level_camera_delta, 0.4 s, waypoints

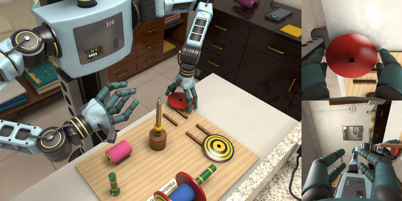R -58 446 503, 74 -14 65, 10 99 9, 28, tips 19 -22 131, 19 22 131, -19 22 131, -19 -22 131. L 136 741 805, -8 99 -8, 66 0 -75, 112, tips 19 68 130, 19 -68 130, -19 -68 130, -19 69 130. Base. Camera 769, 0 68 73, 100 -1 0

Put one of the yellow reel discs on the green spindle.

R500500499500500500499t500500500i500501500m500501500r500499500 L500500500500500500479t500488502i500512502m500512501r500488502 B500500500
